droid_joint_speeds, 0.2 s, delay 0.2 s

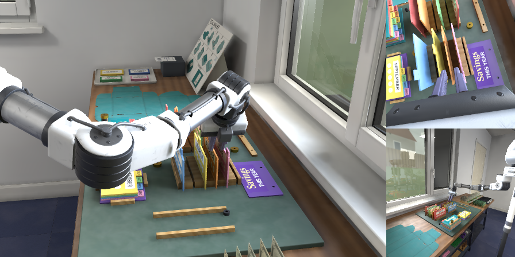R joints 43 73 -84 90 95 -75 -46, 795 131 132, 0 50 -86, 100 -1 -1, 18. Torso joints 670. Base. Camera 540 -859 627, 17 90 -40, 98 -18 2

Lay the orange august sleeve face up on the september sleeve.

[0.00, -0.09, -0.06, -0.05, -0.07, 0.06, -0.06, 0.83, -0.001, 0.000, 0.000, 0.00]
